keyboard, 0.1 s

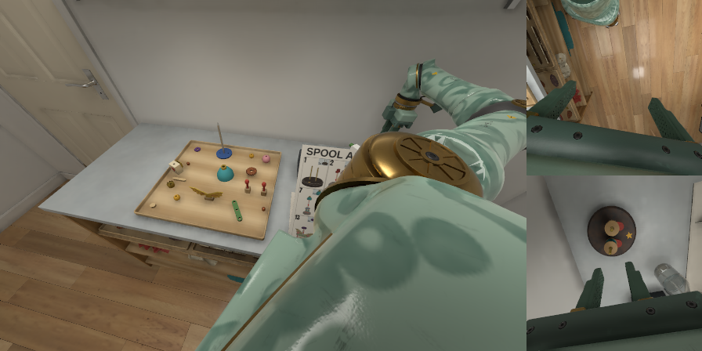R 460 396 551, 1 100 -1, -15 -1 -99, 34. L -383 225 -133, 0 100 0, -57 0 -82, 110. Base. Head -55 48. Camera 551, 0 74 67, 100 0 0

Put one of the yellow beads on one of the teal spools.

R> a15 r1 w5 q1 z3
